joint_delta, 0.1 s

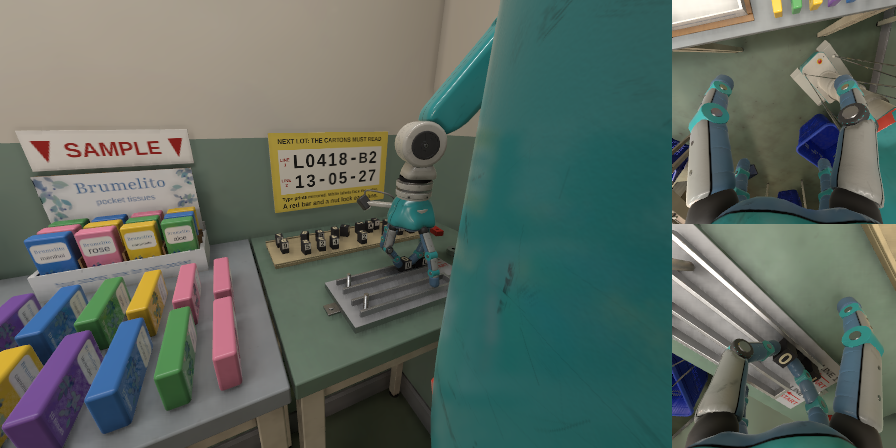R joints -25 115 -21 124 87 -38 155, 222 -514 38, 0 0 -100, -59 -81 0, 15, tips 0 -15 122, 75 0 122, 0 14 122, -75 0 122. L joints 89 55 -49 111 -71 110 -10, 378 179 345, 0 0 -100, 0 -100 0, 126, tips 0 73 123, 73 0 123, 0 -73 123, -73 0 123. Torso joints 502. Base. Head -60 22. Camera 123 -80 283, 47 -80 -37, -86 -50 0

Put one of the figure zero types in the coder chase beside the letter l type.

R500500500500500500500509t500495501i510500495m500506501r490500495 B500500500
